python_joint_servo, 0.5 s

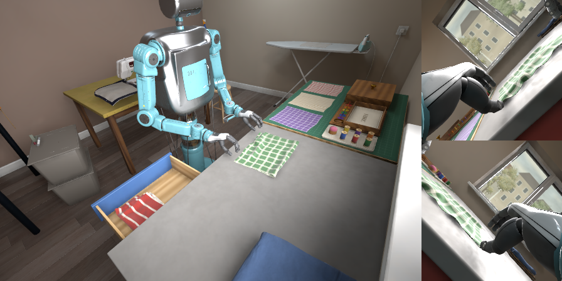R joints -5 14 -25 95 -88 -21 94, 480 -159 824, 72 1 -69, 69 14 71, 39, tips 15 20 124, 21 74 125, 4 74 125. L joints 2 16 -42 93 -82 -36 92, 471 103 824, 72 0 -69, -69 13 -71, 40, tips 15 -20 124, 21 -74 126, 4 -74 126. Torso joints 359. Base. Camera 918 -820 1461, -54 61 -58, 78 62 -7
right.servo_j([-0.085, 0.253, -0.441, 1.659, -1.530, -0.366, 1.641])
right.gripper.move(0.039)
right.move_thumb(0.015, 0.020, 0.124)
right.move_index(0.021, 0.074, 0.125)
right.move_middle(0.004, 0.074, 0.125)
left.servo_j([0.027, 0.283, -0.725, 1.627, -1.430, -0.635, 1.605])
left.gripper.move(0.040)
left.move_thumb(0.015, -0.020, 0.124)
left.move_index(0.021, -0.074, 0.126)
left.move_middle(0.004, -0.074, 0.126)
torso.move(0.359)
base.move(0.000, 0.000, 0.000)

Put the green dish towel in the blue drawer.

right.servo_j([-0.099, 0.254, -0.427, 1.688, -1.456, -0.347, 1.564])
right.gripper.move(0.040)
right.move_middle(0.004, 0.075, 0.125)
left.servo_j([0.015, 0.287, -0.717, 1.659, -1.386, -0.633, 1.552])
left.move_thumb(0.016, -0.019, 0.124)
